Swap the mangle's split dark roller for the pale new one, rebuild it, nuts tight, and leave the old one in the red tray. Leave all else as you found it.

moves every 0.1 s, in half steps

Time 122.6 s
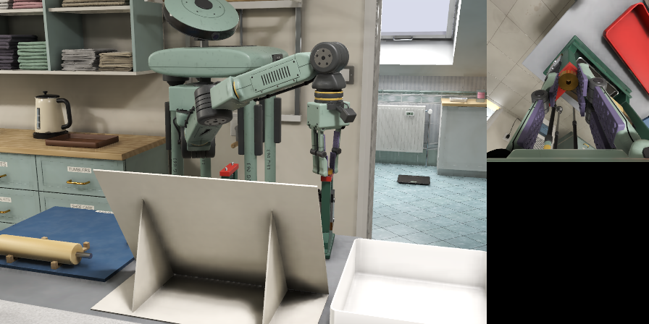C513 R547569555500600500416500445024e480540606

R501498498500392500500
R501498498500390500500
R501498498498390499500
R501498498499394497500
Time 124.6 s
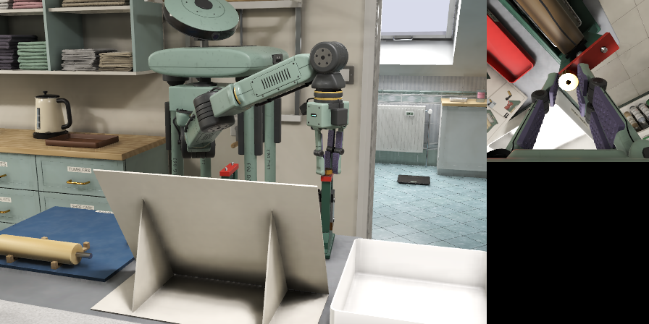C513 R547569554500600500582500557024e481543604

R503498499500500500510
hold
hold
hold
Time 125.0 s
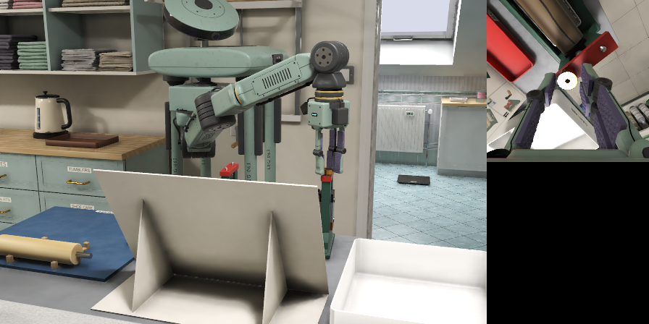C513 R548568554500600500582500557035e481543605

R499502502500508500500
R499502502500550500500
R500500500501592498500
R500498500501610498500
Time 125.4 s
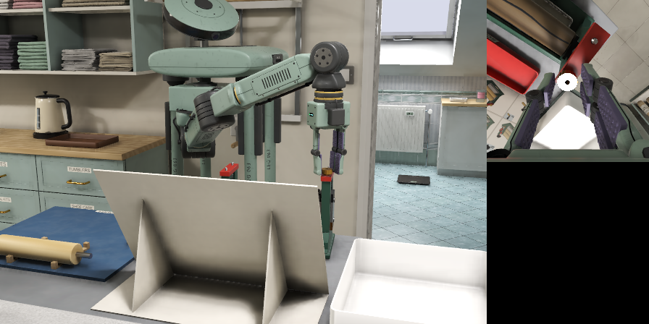C513 R547569555500600500597500524035e481543605

R498500499500616500500
R500500500502616501500
R500500500500616500500
R500500500500616500500
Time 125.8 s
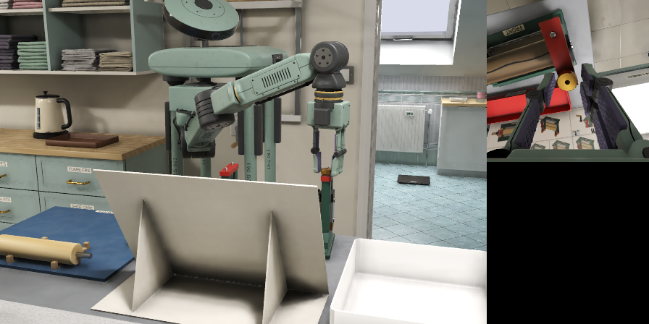C513 R547569554500600500580500439035e481542605

R500500500500612500500
R500500500501614498500
R500500500501616498500
R498500499500616500500
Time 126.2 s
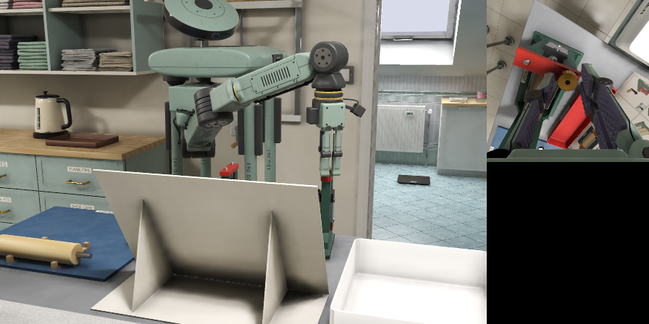C513 R547569554500600500506500400035e480541606

R500500500500616500500
R500498500500616500500
R500498500500614500500
R500500500500616500500
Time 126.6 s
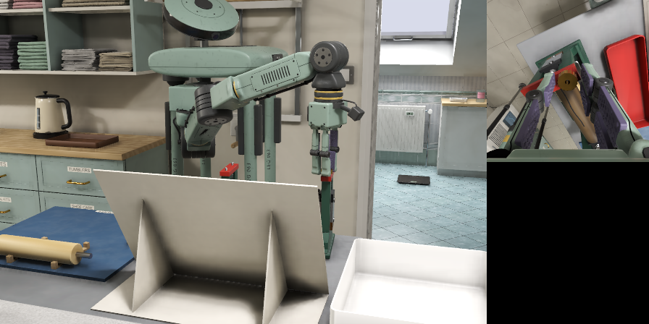C513 R547568554500600500427500432035e480539606

R500502500500614500500
R500500500501612498500
R500498500501614498500
R500500500500616500500
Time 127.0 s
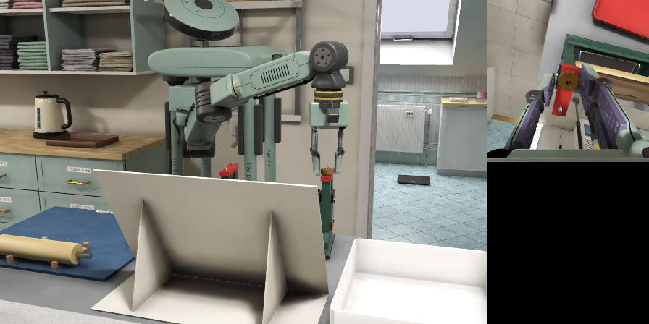C513 R547569554501600500401501513035e480538607

R500500500500614500500
R500500500500616500500
R500500500500614500500
R500500500500614500500e502500501
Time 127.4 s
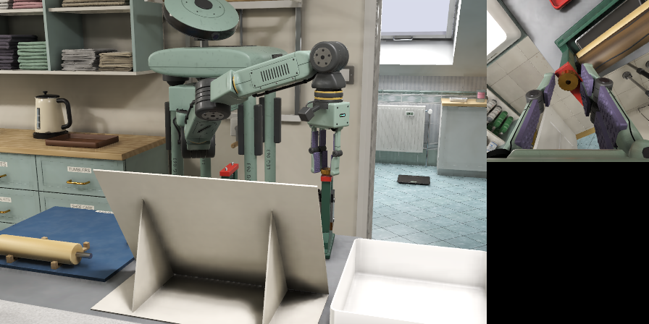C513 R547569554500600500438500578035e480536608

R500500500501606498488
R500500500501568498500
R500498500502524501500
R500500500
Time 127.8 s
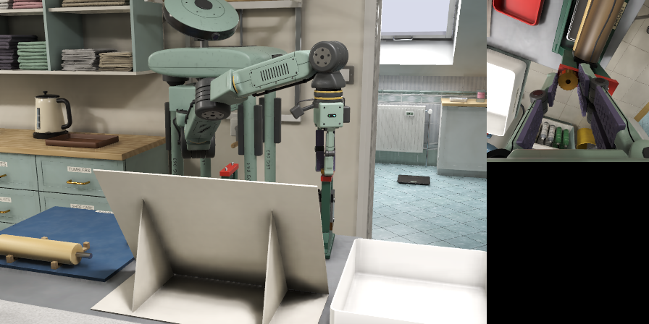C513 R547568554500600500496500600025e480536608

R500502500500490500500
R500502500500450500500
R500502500500408500497
R500500500500388500500
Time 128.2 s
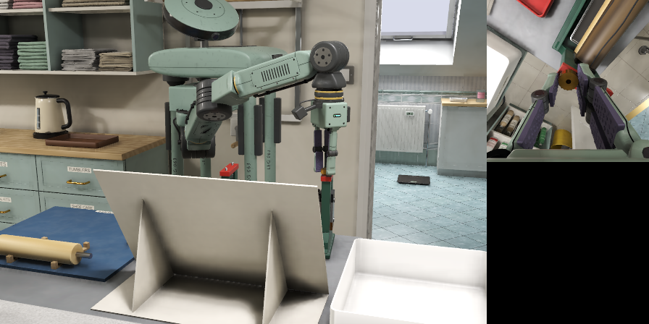C513 R547568554500600500461500592025e481537608

R500500500500382500500
R500500500498384499500
R500500500498384499500
R500500500500384500500
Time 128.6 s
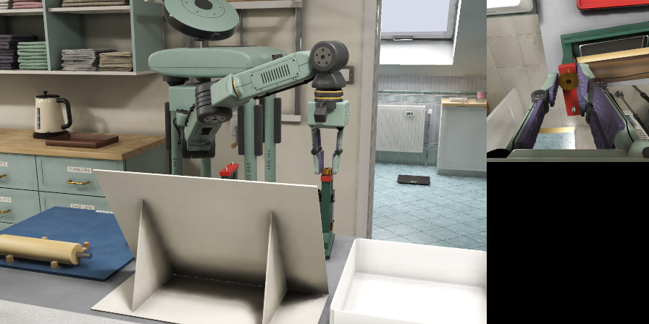C513 R547568555500600500408500538025e480538607

R498500499500386500500
R498500499498386499500
R498500499498386499500
R499500497500386500500
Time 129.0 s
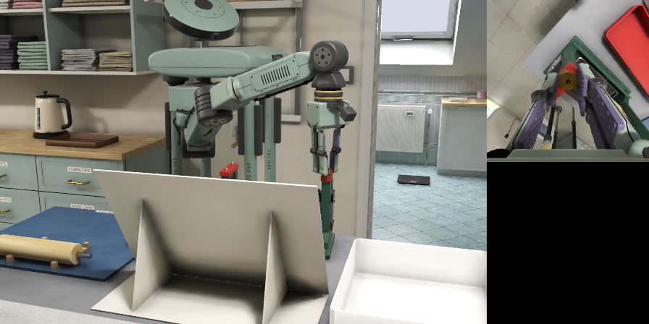C513 R547568555501600500418500443025e480540606

R499500497500388500500
R501500498498386499500
R501500498498384499500
R501500498500386500500
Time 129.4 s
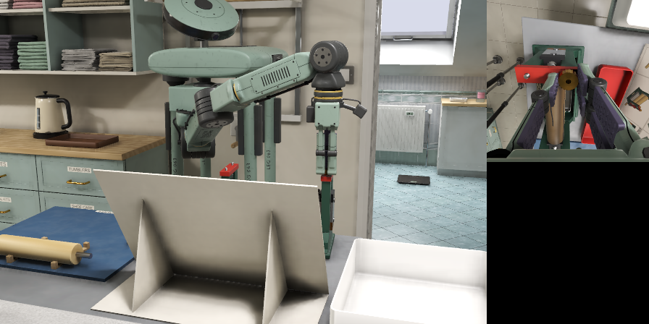C513 R547568555500600500490500401025e481541606

R501500498500384500500
R501500498498386499500
R501500498498384499500
R501500498498386499500
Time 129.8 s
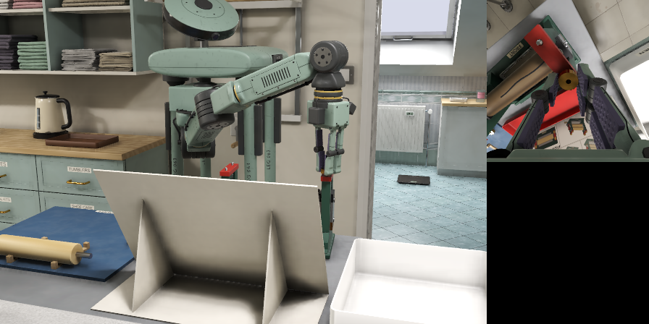C513 R547568555500600500570500429025e481542605

R503500499500386500500
R503500499500386500500
R503500499498384499500
R503500499498384499500
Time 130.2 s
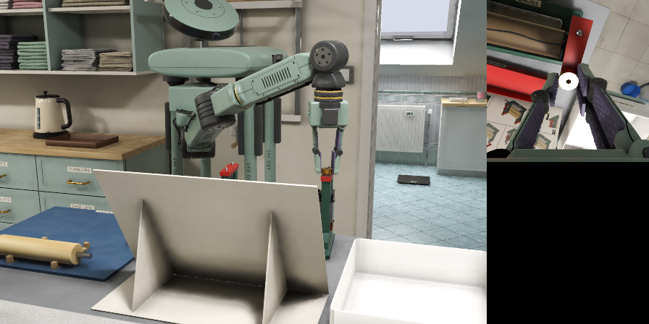C513 R547568554500600500600500509025e481543605

R503500499500394500500
R502500501500432500500
R502500501500478500500
hold
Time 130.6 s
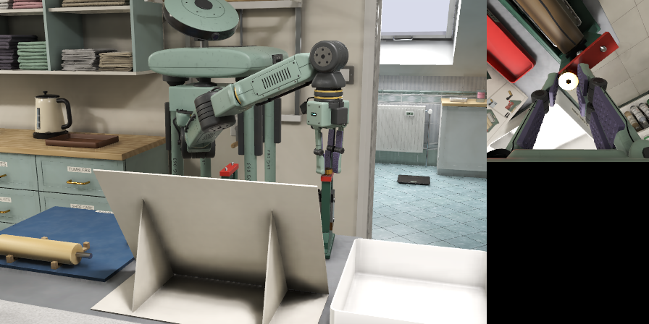C513 R547568554500600500583500556025e481543605

hold
R502500501500500500509
hold
hold
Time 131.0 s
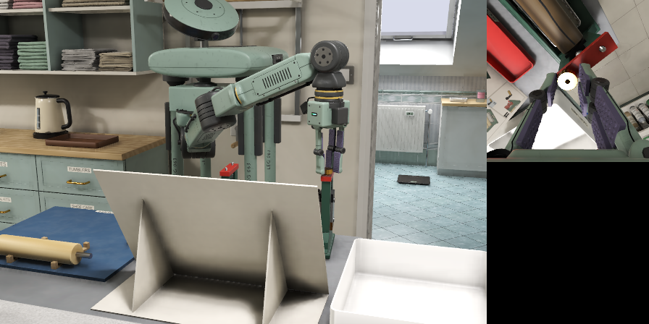C513 R547568555500600500583500556032e482543605

hold
R498500499500508500500
R498500499500548500500
R500500500500592500500
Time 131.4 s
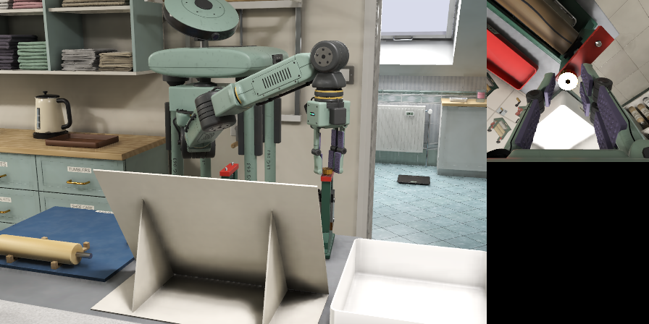C513 R547568554500600500594500533034e481543605

R500500500501612498500
R500500500501612498500
R500500500500616500500
R500500500500616500500
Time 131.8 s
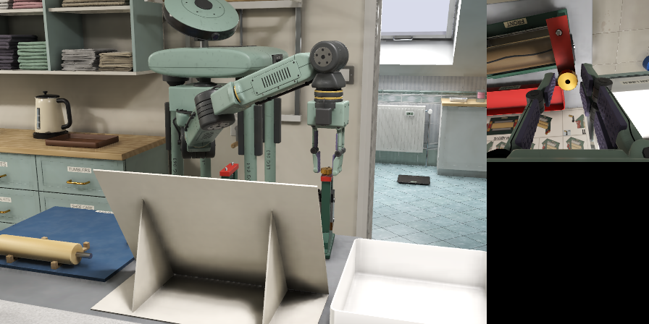C513 R547568554500600500586500449034e481542605

R500500500500614500500
R500500500500616500500
R500500500500614500500
R500500500501614498500
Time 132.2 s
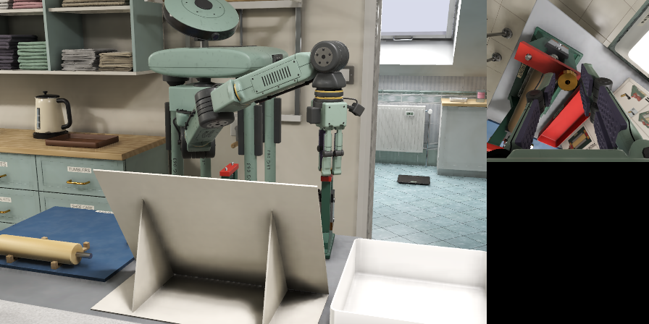C513 R547568554500600500516500401034e481541606

R500500500501616498500
R500502500500614500500
R500500500500612500500
R500500500500614500500
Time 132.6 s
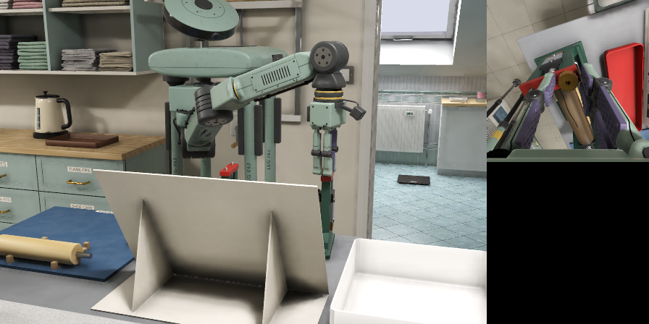C513 R547568554500600500434500425034e480540606

R500500500500614500500
R500500500500614500500
R500500500500614500500
R500500500501614498500
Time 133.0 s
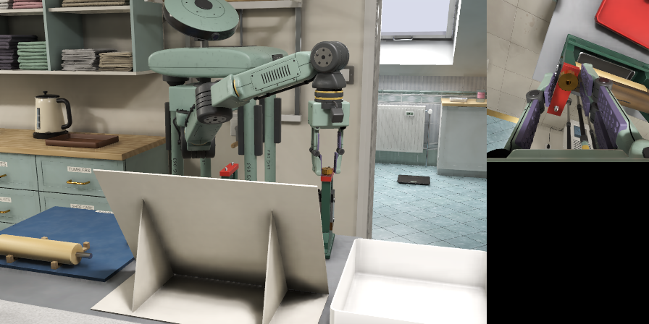C513 R547569555500600500400500501034e480538607

R500500500501614498500
R500500500500616500500
R500500500500616500500
R500500500500616500500
